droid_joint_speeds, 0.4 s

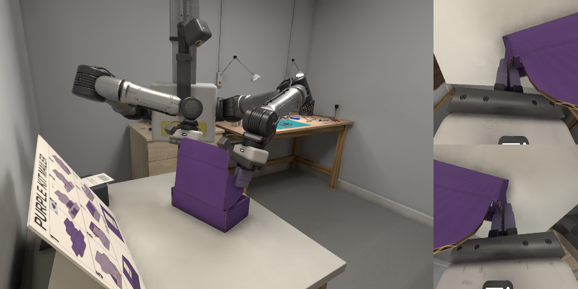R joints 111 12 -103 105 -87 86 -69, 472 7 141, 26 -15 -95, -35 -94 6, 2. L joints 114 32 -119 82 118 -61 -30, 633 172 141, 15 -26 -95, -94 -34 -6, 2. Torso joints 397. Base. Camera 1260 33 437, -95 10 -29, 9 99 4

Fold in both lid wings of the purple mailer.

[0.00, -0.12, -0.02, -0.16, 0.07, 0.08, 0.60, 1.00, 0.14, -0.01, -0.16, 0.20, -0.08, 0.18, 0.84, 1.00, 0.000, 0.000, 0.000, 0.000]
